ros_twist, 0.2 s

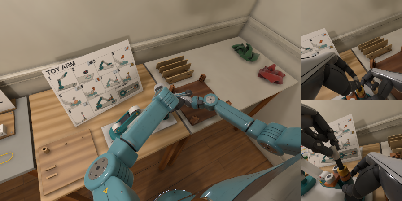R 532 -95 74, 1 87 -49, 100 -1 0, 11, tips 15 27 124, 15 63 125, 7 45 63. L 533 -85 167, 0 -43 -91, -100 1 -1, 2, tips 17 -34 124, 18 -57 125, 6 -45 62. Base. Camera 181 235 771, 49 -33 -81, -47 -88 7

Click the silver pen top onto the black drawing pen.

right_twist: {linear: {x: 0.000, y: 0.000, z: 0.000}, angular: {x: 0.00, y: 0.00, z: 0.00}}
right_gripper: {position: 0.000}
right_thumb: {thumb_x: 0.000, thumb_y: 0.000, thumb_z: 0.000}
right_index: {index_x: 0.000, index_y: 0.000, index_z: 0.000}
right_middle: {middle_x: 0.000, middle_y: 0.000, middle_z: 0.000}
left_twist: {linear: {x: 0.001, y: 0.000, z: 0.008}, angular: {x: 0.00, y: 0.00, z: 0.00}}
left_gripper: {position: 0.000}
left_thumb: {thumb_x: 0.000, thumb_y: 0.000, thumb_z: 0.000}
left_index: {index_x: 0.000, index_y: 0.000, index_z: 0.000}
left_middle: {middle_x: 0.000, middle_y: 0.000, middle_z: 0.000}
cmd_vel: {linear: {x: 0.000, y: 0.000}, angular: {z: 0.00}}
